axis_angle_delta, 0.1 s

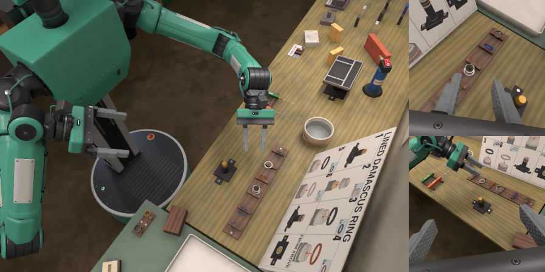R 463 -164 333, 58 62 -52, 74 -68 1, 110. L 706 83 136, 38 -67 -64, -86 -50 0, 40. Camera 938 -356 939, -40 40 -82, 81 58 -11

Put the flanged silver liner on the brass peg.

right position: 0.0 0.0 0.0; rotation: 0.40 -0.73 0.56 0.1
left position: 2.4 -3.1 -3.0; rotation: 0.35 0.14 -0.93 4.3
